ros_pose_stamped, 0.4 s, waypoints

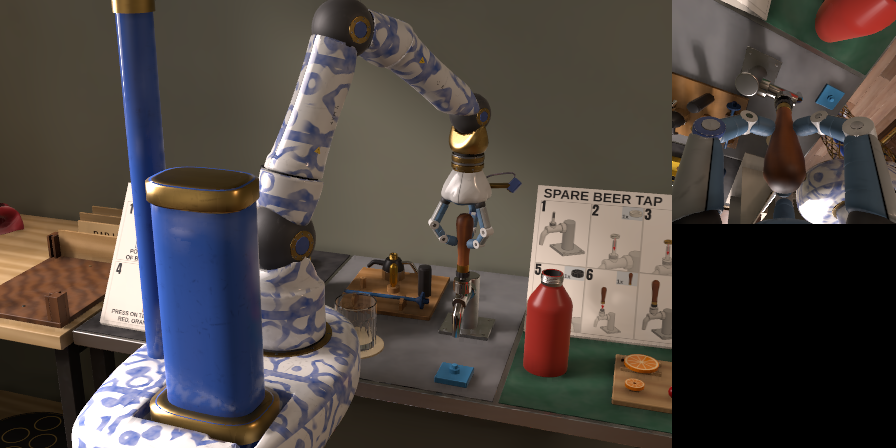R 413 -213 208, 0 0 -100, -100 8 0, 23, tips 0 -19 132, 17 10 132, -17 10 132. Base. Camera -1066 -548 786, 87 35 -34, 37 -93 -1
pose: {position: {x: 0.4129, y: -0.2132, z: 0.2078}, orientation: {x: 0.678, y: -0.735, z: -0.002, w: 0.001}}
gripper: {position: 0.0230}
thumb: {thumb_x: 0.0000, thumb_y: -0.0194, thumb_z: 0.1318}
index: {index_x: 0.0167, index_y: 0.0098, index_z: 0.1322}
middle: {middle_x: -0.0170, middle_y: 0.0099, middle_z: 0.1321}
base: {forward: 0.0000, left: 0.0000, turn_left: 0.000}

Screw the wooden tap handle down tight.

pose: {position: {x: 0.4133, y: -0.2132, z: 0.2092}, orientation: {x: 0.562, y: -0.827, z: -0.002, w: 0.000}}
gripper: {position: 0.0090}
thumb: {thumb_x: 0.0000, thumb_y: -0.0152, thumb_z: 0.1295}
index: {index_x: 0.0083, index_y: 0.0052, index_z: 0.1271}
middle: {middle_x: -0.0089, middle_y: 0.0048, middle_z: 0.1269}
base: {forward: 0.0001, left: 0.0000, turn_left: 0.000}
